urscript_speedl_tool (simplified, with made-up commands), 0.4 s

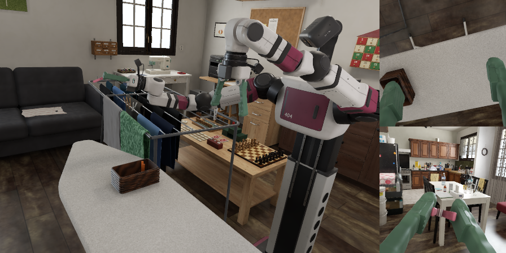R -325 195 1061, -95 -17 -28, -31 21 93, 18. L 131 195 733, 0 100 0, 62 0 -79, 100. Camera 1413, 3 34 94, 100 -8 0

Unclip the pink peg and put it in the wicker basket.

right: speedl(in_tool([-0.115, -0.240, -0.004, 0.63, -0.40, -0.16]), a=5)
right: rq_move(255)
left: speedl(in_tool([0.000, 0.000, 0.000, 0.00, 0.00, 0.00]), a=5)
left: rq_move(0)
